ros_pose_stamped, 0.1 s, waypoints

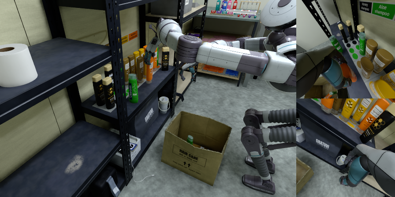R 716 -224 578, -15 0 -99, 99 -1 -15, 51, tips 21 22 153, 30 93 155, 6 94 155. L 945 31 801, 18 -19 -97, -3 -98 18, 54, tips 21 -21 153, 30 -97 155, 5 -94 155. Base. Camera 350 1212 1339, 38 -74 -55, -89 -46 0
right_pose: {position: {x: 0.7161, y: -0.2243, z: 0.5780}, orientation: {x: -0.709, y: -0.701, z: 0.053, w: 0.054}}
right_gripper: {position: 0.0507}
right_thumb: {thumb_x: 0.0214, thumb_y: 0.0224, thumb_z: 0.1533}
right_index: {index_x: 0.0296, index_y: 0.0932, index_z: 0.1547}
right_middle: {middle_x: 0.0058, middle_y: 0.0939, middle_z: 0.1548}
left_pose: {position: {x: 0.9446, y: 0.0312, z: 0.8011}, orientation: {x: 0.991, y: -0.007, z: 0.092, w: 0.094}}
left_gripper: {position: 0.0542}
left_thumb: {thumb_x: 0.0213, thumb_y: -0.0211, thumb_z: 0.1531}
left_index: {index_x: 0.0300, index_y: -0.0973, index_z: 0.1546}
left_middle: {middle_x: 0.0053, middle_y: -0.0941, middle_z: 0.1546}
base: {forward: 0.0000, left: 0.0000, turn_left: 0.000}

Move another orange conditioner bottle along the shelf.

right_pose: {position: {x: 0.7166, y: -0.2243, z: 0.5790}, orientation: {x: -0.709, y: -0.701, z: 0.053, w: 0.047}}
right_gripper: {position: 0.0504}
right_thumb: {thumb_x: 0.0210, thumb_y: 0.0224, thumb_z: 0.1533}
left_pose: {position: {x: 0.9292, y: 0.0128, z: 0.7965}, orientation: {x: 0.992, y: 0.003, z: 0.086, w: 0.089}}
left_gripper: {position: 0.0394}
left_thumb: {thumb_x: 0.0233, thumb_y: -0.0500, thumb_z: 0.1471}
left_index: {index_x: 0.0290, index_y: -0.0763, index_z: 0.1516}
left_middle: {middle_x: 0.0063, middle_y: -0.0824, middle_z: 0.1517}
base: {forward: 0.0000, left: 0.0001, turn_left: 0.000}
